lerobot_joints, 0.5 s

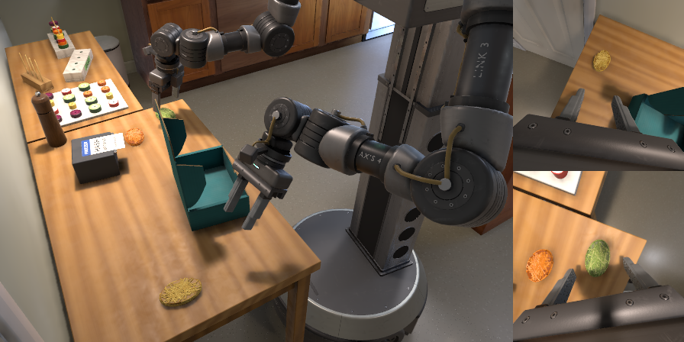R joints 10 9 -2 88 42 -88 7, 487 -402 59, 15 -17 -97, -75 -66 0, 86. L joints 29 36 -76 114 6 -88 86, 463 202 128, 57 16 -80, 28 -96 0, 50. Torso joints 858. Base. Camera 625 727 707, -27 -71 -65, -93 37 -2
{"right_j1.pos": 9.9, "right_j2.pos": 8.7, "right_j3.pos": -1.5, "right_j4.pos": 87.5, "right_j5.pos": 42.4, "right_j6.pos": -88.4, "right_j7.pos": 6.9, "right_grip.pos": 78, "left_j1.pos": 29.0, "left_j2.pos": 35.6, "left_j3.pos": -76.1, "left_j4.pos": 114.4, "left_j5.pos": 5.9, "left_j6.pos": -87.6, "left_j7.pos": 86.1, "left_grip.pos": 45, "t1.pos": 858.0, "forward.pos": 0.0, "left.pos": 0.0, "turn_left.pos": 0.0}

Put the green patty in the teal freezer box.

{"right_j1.pos": 17.5, "right_j2.pos": 3.5, "right_j3.pos": 13.4, "right_j4.pos": 71.0, "right_j5.pos": 34.3, "right_j6.pos": -85.5, "right_j7.pos": 0.6, "right_grip.pos": 78, "left_j1.pos": 29.0, "left_j2.pos": 35.7, "left_j3.pos": -76.2, "left_j4.pos": 114.5, "left_j5.pos": 5.9, "left_j6.pos": -87.5, "left_j7.pos": 86.1, "left_grip.pos": 45, "t1.pos": 858.0, "forward.pos": 0.1, "left.pos": 0.0, "turn_left.pos": 0.0}
